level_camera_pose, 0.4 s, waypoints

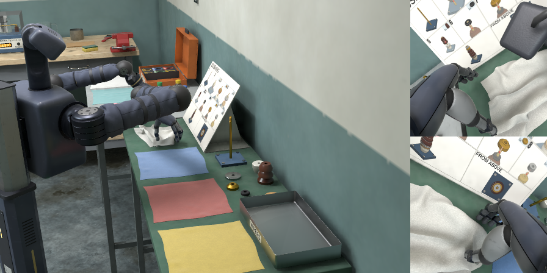R -174 816 2017, -2 100 5, 100 2 7, 64, tips 15 7 124, 21 87 126, 4 86 125, -12 87 122, -28 89 109. L -247 756 2186, 3 100 -7, -97 2 -23, 96, tips 15 12 123, 21 -106 124, 4 -106 125, -13 -106 121, -28 -104 103. Base. Camera 843, -1 37 93, 100 2 0
R457704754498600505600502507064t500500500i500500500m500500500r500500500l500500500 L438689796503600493403502477096t500500500i500500500m500500500r500500500l500500500 B500500500

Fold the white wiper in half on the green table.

R457706754495600505600505507064 L438689796503600493403501477096t500500501l500499500
